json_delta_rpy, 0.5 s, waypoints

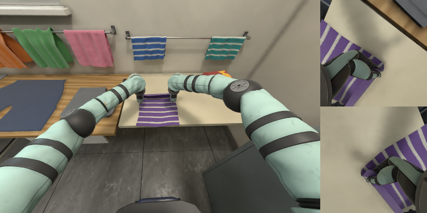R 743 -110 784, 85 12 -51, -51 -7 -86, 0, tips 13 34 105, 18 43 106, 4 41 106. L 742 84 784, 85 -12 -52, 51 -7 85, 0, tips 12 -31 105, 19 -41 105, 7 -40 106. Base. Head -3 34. Camera 207 -4 1269, 66 -4 -75, -5 -100 1

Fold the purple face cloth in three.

{"right": {"position": {"x": -24.3, "y": 0.3, "z": 3.9}, "rotation": {"roll": 0.0, "pitch": 1.8, "yaw": 0.4}, "thumb": {"thumb_x": 1.9, "thumb_y": 22.4, "thumb_z": -9.6}, "index": {"index_x": -2.0, "index_y": -14.9, "index_z": -6.9}, "middle": {"middle_x": 0.3, "middle_y": -7.7, "middle_z": -4.2}}, "left": {"position": {"x": -24.6, "y": 0.1, "z": 4.2}, "rotation": {"roll": 0.1, "pitch": 1.4, "yaw": 0.0}, "thumb": {"thumb_x": 2.3, "thumb_y": -23.2, "thumb_z": -9.1}, "index": {"index_x": -2.8, "index_y": 14.6, "index_z": -6.9}, "middle": {"middle_x": -2.1, "middle_y": 7.1, "middle_z": -3.8}}, "base": {"forward": -0.6, "left": 0.3, "turn_left": 0.0}}
